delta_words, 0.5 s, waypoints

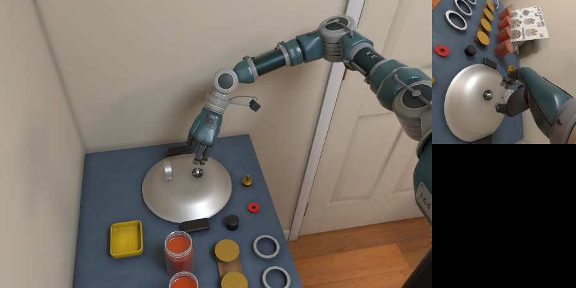R -39 802 774, -29 95 6, -22 -1 -97, 42, tips 15 19 124, 24 75 125, 7 75 125, -10 40 66, -22 39 60. Base. Camera 944, 0 70 71, 100 0 0

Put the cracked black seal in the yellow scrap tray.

R left 8 down 26 near 3 tipaway 0 open 6t500497500i500503500m500503500r500501500l500500500 B500500500
